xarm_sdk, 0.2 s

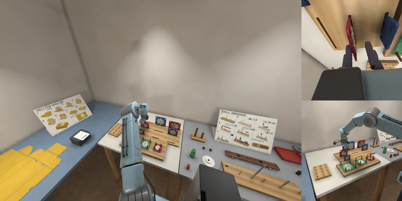R 306 -635 96, 1 -9 -100, 0 100 -9, 30. Base. Camera -29 99 817, 30 -82 -50, -94 -34 0
arm.set_servo_cartesian([305.9, -634.6, 95.5, -174.8, 0.5, 179.9])
arm.set_gripper_position(354)
base.move(0.0, 0.0, 0.0)

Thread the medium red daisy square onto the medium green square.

arm.set_servo_cartesian([306.2, -633.1, 95.4, -174.9, 0.5, 179.9])
base.move(0.1, 0.0, 0.0)
